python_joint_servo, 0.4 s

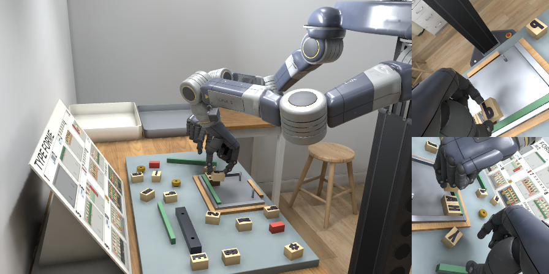R joints 70 51 -84 103 71 -61 -25, 475 -170 87, 9 11 -99, 64 76 14, 23, tips 15 20 124, 16 74 125, 6 43 74, -10 40 66, -21 39 60. L joints -3 74 -77 53 88 -104 -124, 472 -26 81, 24 0 -97, 97 0 24, 16, tips 15 -25 124, 15 -68 125, 7 -45 62, -10 -43 56, -22 -41 51. Torso joints 587. Base. Camera 756 858 518, -25 -90 -35, -97 26 3
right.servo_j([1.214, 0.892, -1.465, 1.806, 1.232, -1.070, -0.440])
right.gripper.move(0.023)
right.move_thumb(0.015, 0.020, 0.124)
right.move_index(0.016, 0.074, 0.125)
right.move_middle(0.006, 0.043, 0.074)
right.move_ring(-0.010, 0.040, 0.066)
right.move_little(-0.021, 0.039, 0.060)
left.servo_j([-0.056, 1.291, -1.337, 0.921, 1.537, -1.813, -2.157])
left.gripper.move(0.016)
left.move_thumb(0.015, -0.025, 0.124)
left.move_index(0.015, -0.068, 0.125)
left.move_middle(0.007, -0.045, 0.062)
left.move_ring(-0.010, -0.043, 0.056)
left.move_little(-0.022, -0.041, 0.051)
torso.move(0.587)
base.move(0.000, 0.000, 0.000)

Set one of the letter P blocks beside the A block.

right.gripper.move(0.024)
right.move_little(-0.021, 0.039, 0.059)
left.servo_j([-0.076, 1.271, -1.341, 0.878, 1.527, -1.799, -2.183])
left.gripper.move(0.001)
left.move_thumb(0.016, -0.036, 0.121)
left.move_index(0.016, -0.056, 0.122)
left.move_little(-0.021, -0.040, 0.052)
